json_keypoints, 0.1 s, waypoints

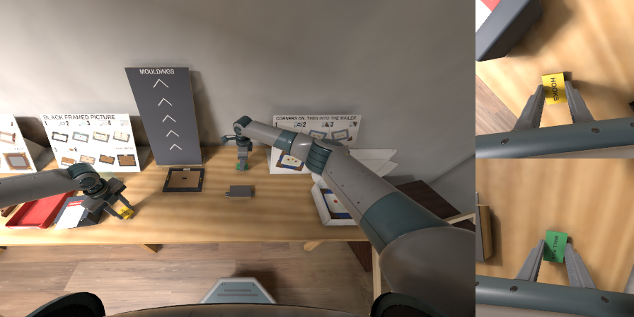R 700 -22 26, 0 0 -100, 100 -3 0, 39. L 439 492 26, 0 0 -100, 90 -44 0, 39. Base. Head 0 48. Camera 136 3 713, 67 0 -75, 0 -100 0
{"right": {"points": [699.5, -21.2, 145.7, 670.1, -20.8, 25.6, 729.3, -22.5, 25.7]}, "left": {"points": [439.5, 492.4, 146.2, 465.6, 479.4, 26.1, 412.6, 505.5, 26.3]}, "base": [0.0, 0.0, 0.000], "head": [0.001, 0.839]}

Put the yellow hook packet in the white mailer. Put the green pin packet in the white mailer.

{"right": {"points": [699.2, -21.8, 177.6, 672.0, -20.9, 57.5, 727.1, -22.9, 57.7]}, "left": {"points": [439.1, 492.7, 177.7, 463.3, 480.6, 57.6, 414.4, 505.1, 57.8]}}
